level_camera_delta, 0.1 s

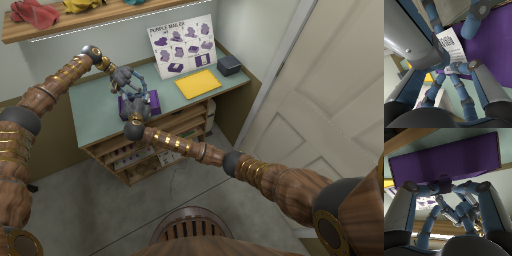R -283 667 599, -22 38 90, -62 -77 17, 67, tips 0 -43 179, 44 0 179, 0 43 179, -43 0 179. L -281 694 682, 58 82 0, -58 41 -71, 24, tips 0 22 179, 22 0 179, 0 -22 179, -23 -2 179. Base. Head -7 57. Camera 1645, 0 84 54, 100 0 0

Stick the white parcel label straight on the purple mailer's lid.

R499506499502498491491t500505500i495500500m500495500r505500500 L500514499500499500515t500515506m500499500r479510507 B500500500
